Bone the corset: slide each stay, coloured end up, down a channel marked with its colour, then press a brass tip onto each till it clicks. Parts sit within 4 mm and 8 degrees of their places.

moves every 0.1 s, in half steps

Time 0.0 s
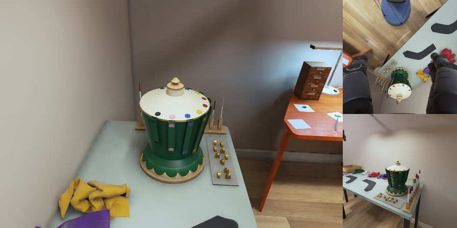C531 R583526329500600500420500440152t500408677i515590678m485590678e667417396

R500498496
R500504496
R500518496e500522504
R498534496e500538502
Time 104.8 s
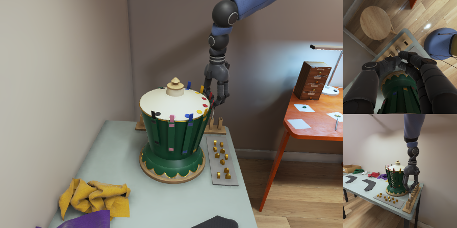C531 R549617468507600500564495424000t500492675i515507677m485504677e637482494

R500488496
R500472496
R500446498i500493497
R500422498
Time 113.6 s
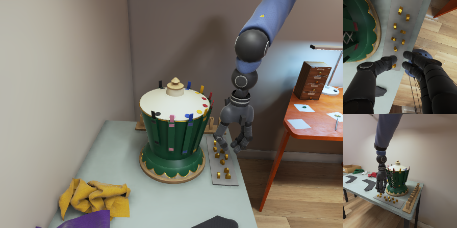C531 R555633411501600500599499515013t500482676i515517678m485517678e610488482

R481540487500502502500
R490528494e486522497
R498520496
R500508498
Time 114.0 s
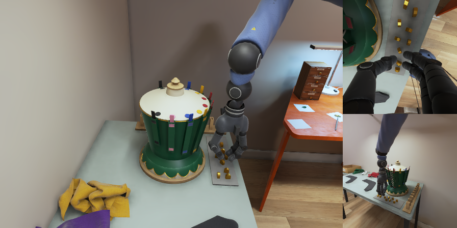C531 R553640410500600500599500514013t500482676i515517678m485517678e606493481

hold
hold
hold
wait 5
R500512500
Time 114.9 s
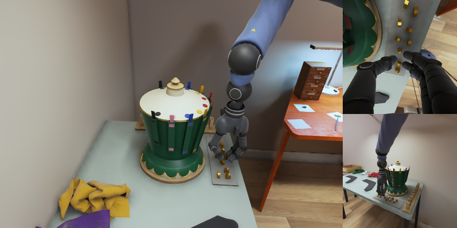C531 R553641410500600500599500514013t500482676i515517678m485517678e606494481

R500524504500502500500
R500532502
R500530500
R500524498
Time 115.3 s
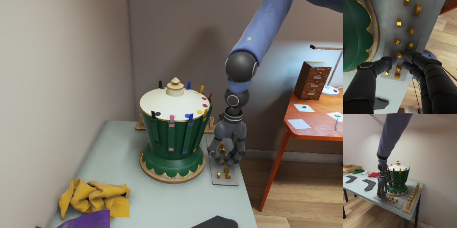C531 R552647411500600500599500513013t500482676i515517678m485517678e605499482

R500514498
R500506496
hold
Rt500504500i500496500m500496500
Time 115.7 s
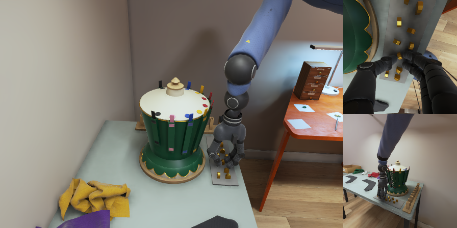C531 R552649411500600500599500513012t500482676i515517678m485517678e604501482

Rt500505500i500495500m500495500
Ri500495500m500495500
Rt500505500i500495500m500495500
Rt500505500i500495500m500495500
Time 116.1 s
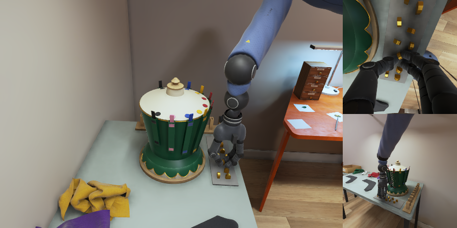C531 R552649411500600500599500513002t500487677i515512678m485511678e604501482

Rt500501500i500499500m500499500
Rt500513494i500489495m500490495
Rt500526484i500478488m500480489
Rt500534477i500470483m500474485
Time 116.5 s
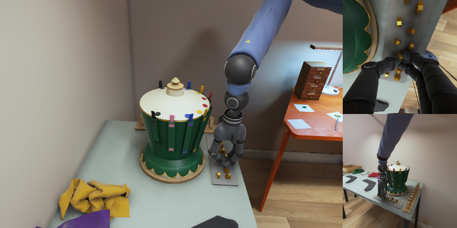C531 R552649411500600500599500513000t500491675i515512678m485503675e604501482

Rt500531479i500469483
Rt500530481i500468483
hold
hold
R500480498
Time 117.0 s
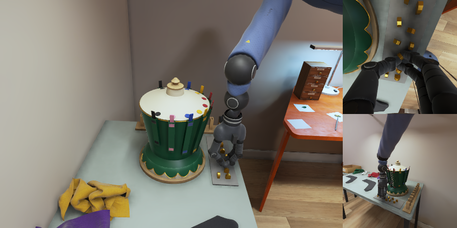C531 R552649411500600500599500513000t500493674i515512678m485500674e604501482

R502462498
R504448492e512460499
R509442486500504500500
R517424473500516500500
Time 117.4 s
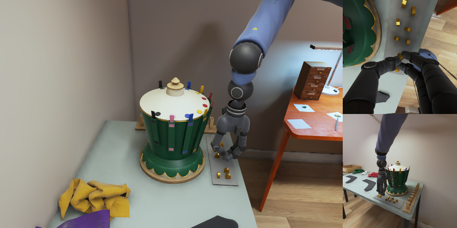C531 R554638409500600500599500510000t500493674i515512678m485500674e607493482

R526410461500532498500
R520400455500554498500t500529482i500467482e513442489
R506396452500574498500e507440482
R486398455500586498500e501444480
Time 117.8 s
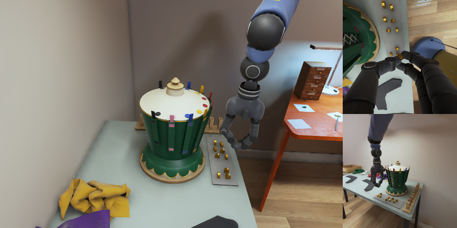C531 R557617400499600500595500468000t500493674i515512678m485500674e609481479

R470402461500590498500e497452478
R456406464498590498500e493458476
R448408467498590498500e489462471
R441410469500590500500e485466471
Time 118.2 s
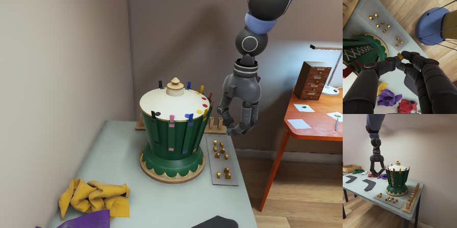C531 R547598394500600500556500417000t500493674i515512678m485500674e608471474

R435414473500590500500e481472469
R431420477500592500500e479476471
R425424482500592500500e478472465
R418430488500590500500e480450451
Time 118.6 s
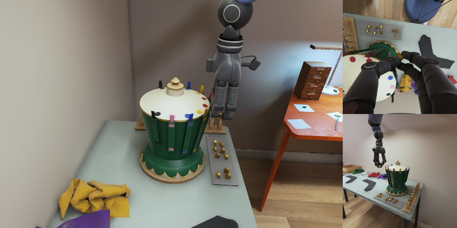C531 R534583390500600500501500400000t500493674i515512678m485500673e604464466

R412434494500590500500e476458451
R408442500500592500500t500528483i500466481e472470453
R405456509500590500500e470474451
R399464517500588500500e464484452
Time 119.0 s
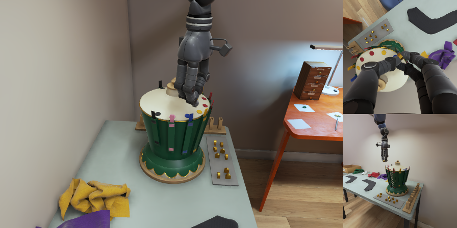C531 R513571391501600500434500425000t500493674i515512678m485500673e598455455

R397472521500586502500e461486446
R399484525502574502500e456498448
R405496525502556502500e454516456
R425514522500534502500e457532474
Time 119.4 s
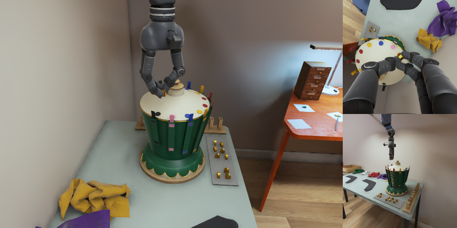C531 R492568397501600499406500465000t500493674i515512678m485500673e589454444

R447530519500518502500
R475532513502508502500
R494526506
R502512500
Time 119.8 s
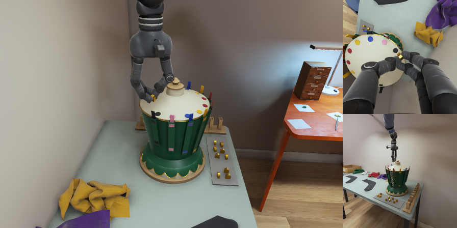C531 R487574400500600500404500471000t500493674i515512678m485500673e584460443

hold
hold
hold
R500500496t500528484i500466480
hold
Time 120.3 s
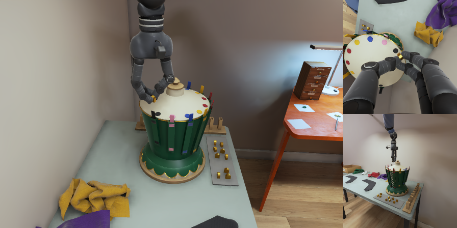C531 R487575400500600500405500470000t500493674i515512678m485500673e584460443

hold
R500498496
hold
hold
R500498496
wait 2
Ri500465479
hold
R500502492
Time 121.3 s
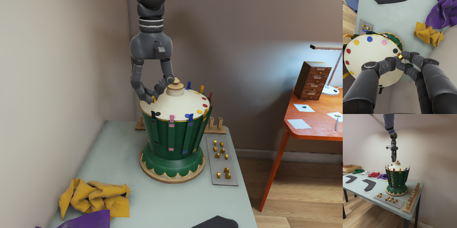C531 R487575399500600500405500470000t500492674i515512678m485500673e584460443

R503508482504498504500
R503514474506498506500
R503516476506498506500
R503518482504498506500
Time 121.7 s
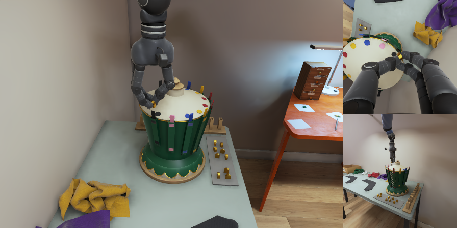C531 R487578396497600503405498469000t500492674i515512678m485500673e583461442

R502516492
R502510498
R502508500
R502508498
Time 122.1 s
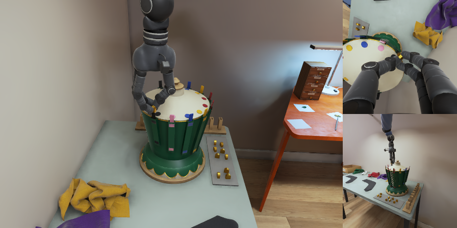C531 R487581396495600503405496468000t500492674i515512678m485500673e583463444

R502508498
R502508498
hold
hold
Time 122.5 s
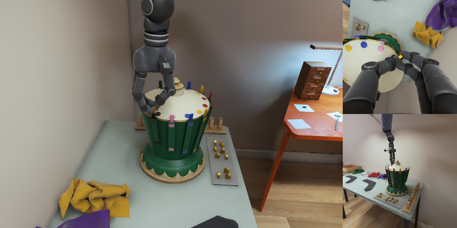C531 R487581396495600503405496468000t500492674i515512677m485500673e583463444

R502510498502500498500
R502514500
R502518500
R504520500
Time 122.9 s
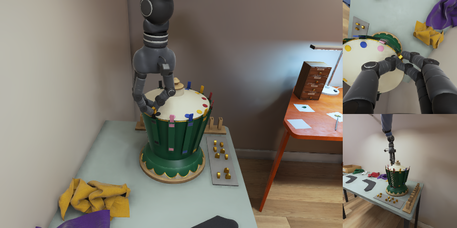C531 R487582396495600504405496468000t500493674i515511677m485500673e583464444

Rt500531480i500470485e492506496
hold
hold
hold
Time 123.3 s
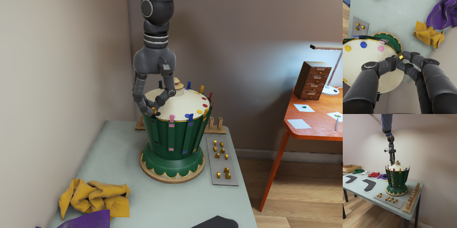C531 R488583396495600504405496468000t500494673i515512678m485500673e583463443

R500506498502482496500t500523486i500476489m500486492
R498500496502468494500t500508496i500491497m500495498
R496498496500472494500t500499500i500500499m500501500
R498494496500482496500t500498500i500501500m500502500
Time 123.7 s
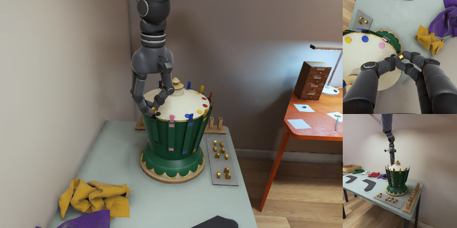C531 R487582396498600503412500453000t500492674i515514678m485502674e582462441

R498480494t500497500i500502500m500503500
R500464492t500497500i500503500m500504500
R510450490t500498500
R526446495i500502499e522470503
